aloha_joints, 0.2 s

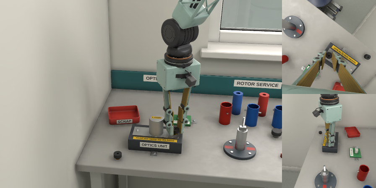R joints 45 47 99 0 34 18, 601 -566 79, 0 0 -100, 89 46 0, 25. Torso joints 164. Base. Camera 572 499 745, 12 -88 -46, -99 -14 0
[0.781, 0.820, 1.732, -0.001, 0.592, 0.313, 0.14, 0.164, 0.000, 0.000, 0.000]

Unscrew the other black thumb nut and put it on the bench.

[0.781, 0.819, 1.732, -0.002, 0.591, 0.032, 0.10, 0.164, 0.000, 0.000, 0.000]
